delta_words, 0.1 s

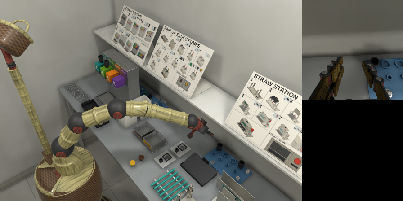R 345 1243 1126, 50 76 41, 61 2 -79, 48. Base. Camera 1398, -1 65 76, 100 2 0

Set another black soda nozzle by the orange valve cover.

R right 53 down 27 near 24 tipnear 1 B500500500
